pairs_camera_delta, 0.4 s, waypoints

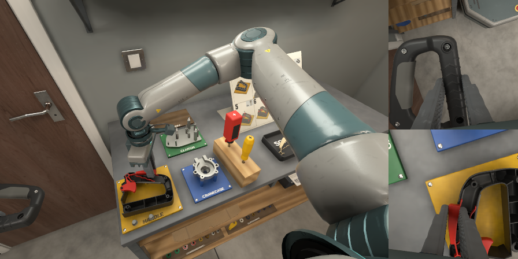R -150 145 626, 1 71 70, -4 70 -71, 18. L -455 213 400, 0 72 70, 26 68 -69, 29. Base. Head -24 44. Camera 596, 0 -72 -70

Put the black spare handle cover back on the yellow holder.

R: position x=+0 y=-1 z=+0 grip=+15 | L: position x=+0 y=+0 z=+0 rotation rx=+0.0 ry=+0.3 rz=+0.1 grip=-29 | base forward=+0 left=+0 turn_left=+0.0
